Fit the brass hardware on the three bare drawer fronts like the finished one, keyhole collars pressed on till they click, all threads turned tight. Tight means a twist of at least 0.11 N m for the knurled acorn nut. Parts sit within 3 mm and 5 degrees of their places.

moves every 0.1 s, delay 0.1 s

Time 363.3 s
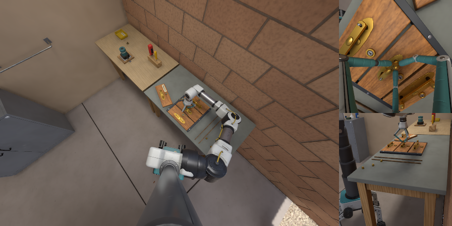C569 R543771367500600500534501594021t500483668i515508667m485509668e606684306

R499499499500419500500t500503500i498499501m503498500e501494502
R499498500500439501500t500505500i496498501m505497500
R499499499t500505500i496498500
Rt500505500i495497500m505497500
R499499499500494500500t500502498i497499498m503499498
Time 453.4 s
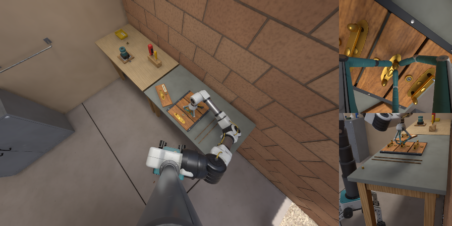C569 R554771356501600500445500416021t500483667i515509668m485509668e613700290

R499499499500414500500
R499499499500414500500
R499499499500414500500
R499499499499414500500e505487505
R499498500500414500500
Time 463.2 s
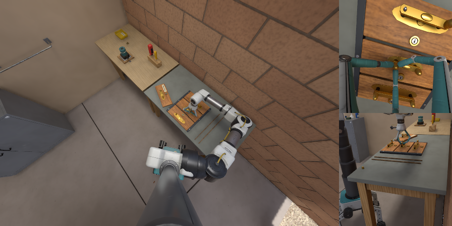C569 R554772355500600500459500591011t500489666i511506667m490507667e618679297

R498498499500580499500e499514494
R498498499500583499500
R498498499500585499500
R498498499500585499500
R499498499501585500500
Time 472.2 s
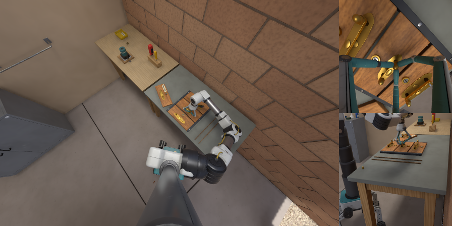C569 R554772356500600499432500427011t500489666i511506667m490508667e612701289

R499498498501542500500
R499498498501540500500
R499498498501534500500
R499498498500526500500
R499498498500520500500t500512494i477494486
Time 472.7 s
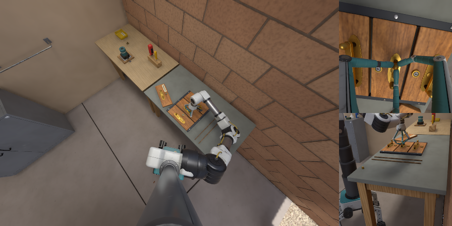C569 R554772356500600500406500466011t500489666i512505667m490508667e611704287

R499498499500516500500
R499498500500515500500
R499498500500514500500i478496486m516483487
R499498500500514500500
R499498500501514499500i477497485m515482486
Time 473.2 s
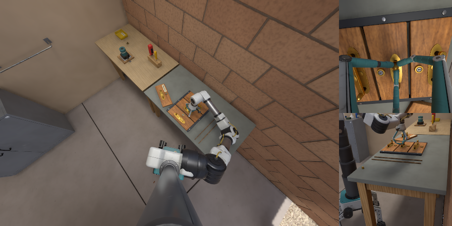C569 R554772356500600499401500490011t500489666i511504668m490509667e610706287

R499499499500499500500
hold
Ri476498485
R499499500500497500500
hold
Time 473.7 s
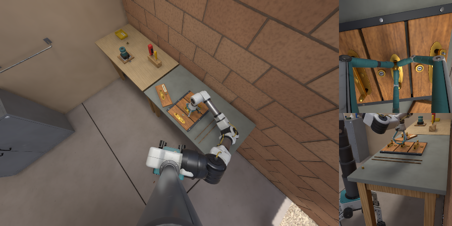C569 R554772356500600499400500491011t500489666i511504667m489508667e610706287

Rt500508496i482499489m513488490
Rt500503499i493499497m504495498
Rt500499500i500500501m500500501
Rt500499500i501501500m499500500
Rt500498500i501501500m498501500
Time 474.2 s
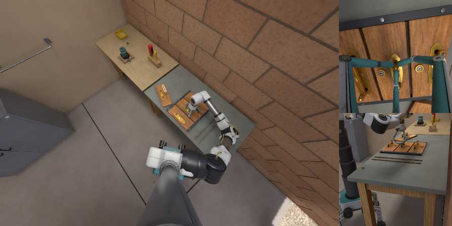C569 R554772356500600500400500490014t500488666i512505668m488509668e610706287

Rt500498499i502501499m498501499
Rt500497500i503502500m497501500
Ri502502500m498501500
Rt500498501i502502500m499500500
hold
Rm500499500
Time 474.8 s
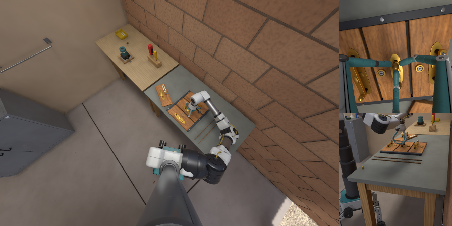C569 R554772356500600499400500490021t500484667i516508668m486510667e610706287

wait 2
R499491498500499500500t500496500i502502499m497501500
R501484495500497500500
R506480483500489500500t500497501i502502500
R513481468500480500500m499500500
R522485449500469500500
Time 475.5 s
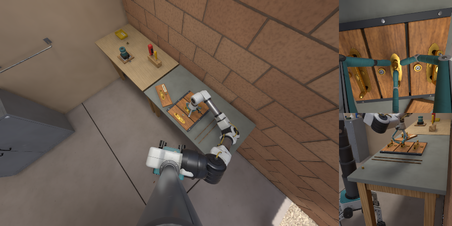C569 R554769354500600499401500487027t500480667i518510667m483510667e611705286

R528489434500461500500
R532492425500456500500
R533495421500453500500
R533496420499453500500
R534498419499452500500
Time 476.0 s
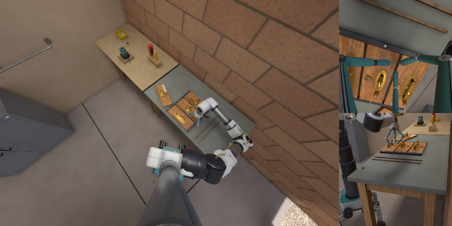C569 R566765329500600501422500438028t500479668i518510667m483510667e631695264

R533500419499452500500
R534501420499452500500
R533502420499452500500
R533503420499453500500
R533504420499453500500
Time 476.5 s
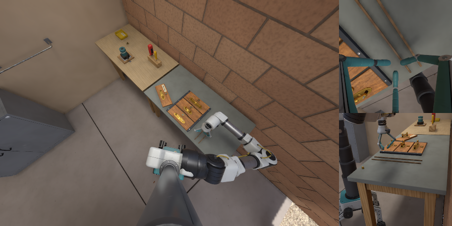C569 R578766303500600500467500405028t500479668i518510667m483510667e642680243

R533506420500452500500
R533508420500452500500
R532510422500453500500
R530511429500457500500
R526513438499462500500
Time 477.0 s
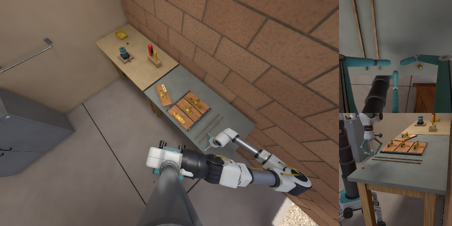C569 R592769270500600500534500406028t500479668i518510667m483510667e645645218

R520514452499469500500
R514515464499476500500
R508513478500483500500
R504511487500489500500
hold
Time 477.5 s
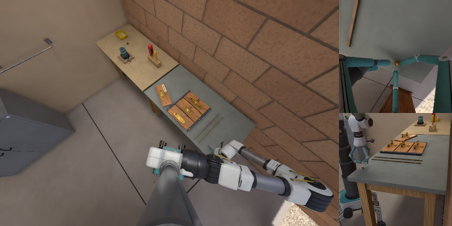C569 R600775254500600500566500425028t500479668i518510667m483510667e644636215

hold
R499501499
hold
hold
hold
hold
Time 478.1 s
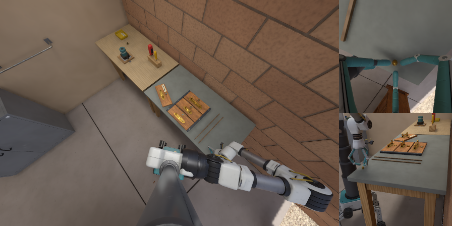C569 R600776253500600500568500427028t500479668i518510667m483510667e644637215

hold
hold
R498500500
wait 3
R497503499
R496508499
R496512498
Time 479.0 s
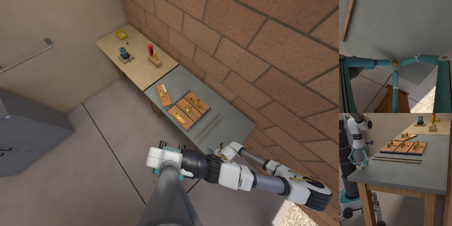C569 R600777253500600500568500427028t500479668i518510667m483510667e644638215

R497515498
R498514499
R498512499
R499508500
hold
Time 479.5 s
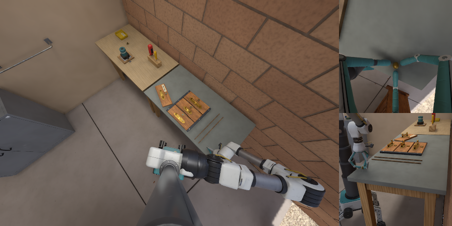C569 R599783253500600500568500427028t500479668i518510667m483510667e645643216

R498502500
hold
R499500499
hold
hold
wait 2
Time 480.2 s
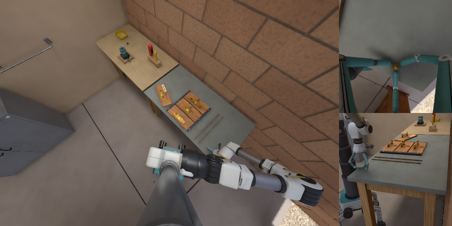C569 R599783253500600500568500427028t500479668i518510667m483510667e645644217

Rt500505500i496498500m504497500
hold
Rt500505500i496498500m504498500
Rt500505500i496498500m504498500
Rt500505500i496498500m504498500
Rt500505500i496498500m504498500
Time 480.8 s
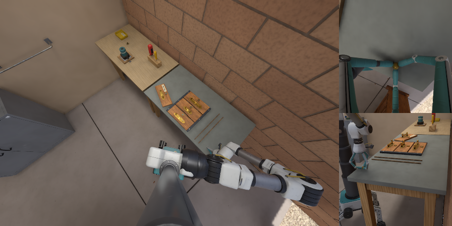C569 R599783253500600500568500427014t500487668i513507668m488507668e645644217

Rt500502499i498499499m502499499
Rt500503497i495497497m505497497
Rt500506495i492495495m507495495
hold
Rt500505497m507496496
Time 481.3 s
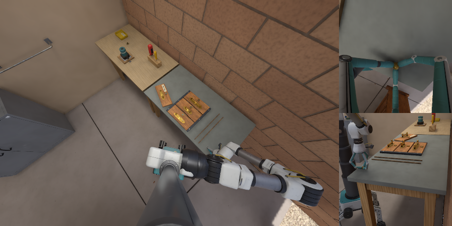C569 R599783253500600500568500427011t500489666i511507667m489506667e645644217

hold
hold
R496494505500494500500
R492490511500487500500
R485485523500475500500
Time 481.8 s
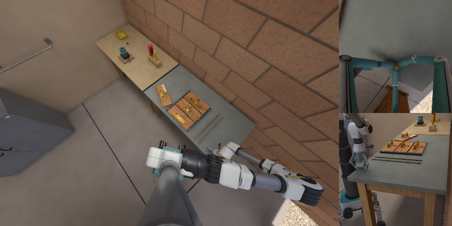C569 R599782254500600500571500430011t500489666i512507667m489506667e645644217

R478483535500465500500
R469482549500452500500
R462482560500442500500
R455482567500435500500
R452483569500431500500e496571544
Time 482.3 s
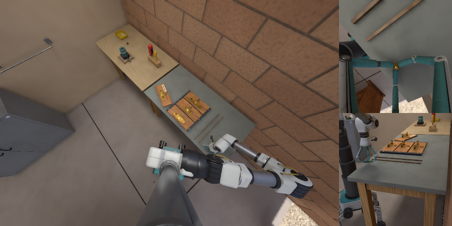C569 R590777269500600500597500474011t500489666i512507667m489506667e646653221

R449484569500429500500
R448485569500428500500
R445485568500428500500
R443486567500428500500t500504499i492495495m507497496
R442487565501429500500
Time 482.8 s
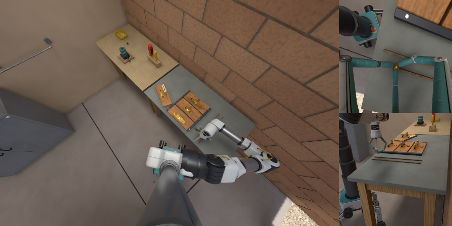C569 R568771298500600499573501569011t500489667i512507667m489506667e639686247

R440489563501429500500
R439490561501429500500
R438491559501430500500
R442493553501435500500
R448495546501443500500
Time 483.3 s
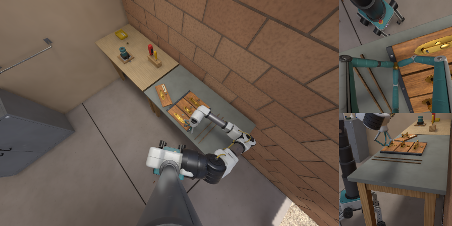C569 R546768321500600500490500599011t500489667i512506667m490506667e624696278

R457497535500454500500
R467499527500465500500
R477501517500476500500t500502499i494498496m504499498
R485502510501484500500
R492502505
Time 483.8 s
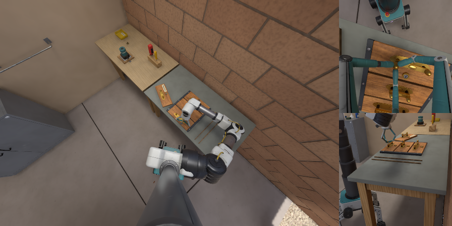C569 R534768331500600499446501584012t500489667i512507667m490506667e614696292

hold
hold
hold
hold
hold
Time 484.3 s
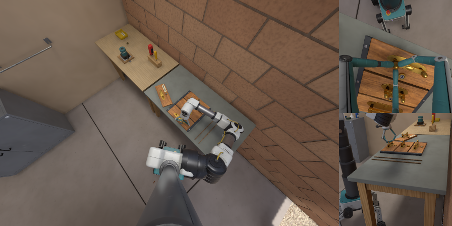C569 R534769332500600500443500582012t500489667i512507667m490506667e613696293

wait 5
R499499499
hold
hold
R500499499
R502499499
R502500499
R502502499
R500505499
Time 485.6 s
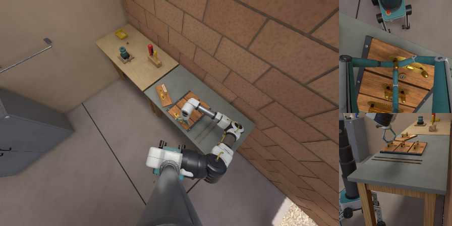C569 R534769332500600500443500582012t500489667i512507667m490506667e614696292

R500507499
R499507499
R499505499
R499498499t500504497i493497496m505498499
Rm505499500
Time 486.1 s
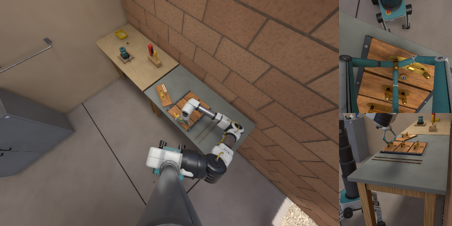C569 R535770332500600500443500582012t500489667i512507666m490506665e614696292

Rt500504498
hold
hold
hold
R499497500t500502499i494497497m504498498
